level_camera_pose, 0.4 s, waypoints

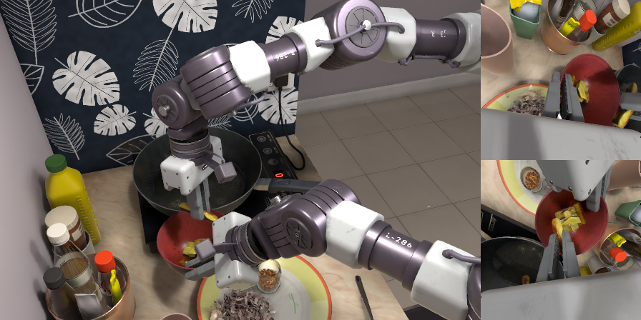R -78 591 531, 6 99 -16, -50 -11 -86, 8. L -98 639 446, -72 68 13, -9 -27 96, 6. Camera 761, -1 65 76, 100 1 0
R481648383506599484450489414008 L475660362428568513491473596006

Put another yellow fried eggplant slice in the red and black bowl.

R480660381505599484451488414008 L475660362428568513491473596000
